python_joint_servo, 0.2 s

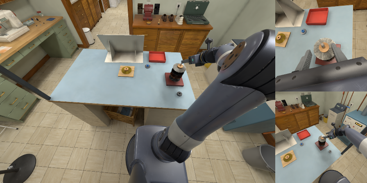R joints 30 22 87 48 51 103, 564 -148 1084, 65 28 -70, 38 -92 -2, 58. Torso joints 478. Base. Head 4 56. Camera 11 158 1492, 56 4 -83, 7 -100 0
arm.servo_j([0.532, 0.386, 1.526, 0.833, 0.888, 1.793])
arm.gripper.move(0.058)
torso.move(0.478)
base.move(0.000, 0.000, 0.000)
head.move(0.068, 0.978)

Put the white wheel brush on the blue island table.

arm.servo_j([0.540, 0.410, 1.557, 0.865, 0.857, 1.734])
head.move(0.067, 0.976)
